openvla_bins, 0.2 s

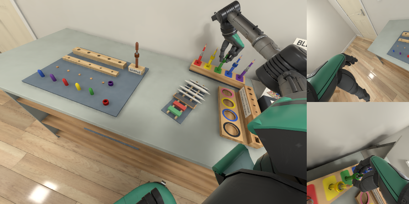R 378 -229 641, -10 74 66, 98 -5 20, 14, tips 15 32 124, 24 62 125, 6 62 126, -10 42 56, -22 42 51. L -440 -158 -38, -12 64 76, 75 56 -35, 96, tips 15 12 123, 21 -106 124, 4 -106 125, -13 -107 122, -28 -104 102. Base. Head -32 39. Camera 1211, 12 -64 -76

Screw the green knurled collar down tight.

127 128 128 135 101 96 33 126 120 130 129 133 129 128 133 130 128 127 128 128 128 128 128 128 128 128 128 128 255 128 128 128 128 128 128 128 128 128 128 128 128 128 128 128 128 128 128 128 128
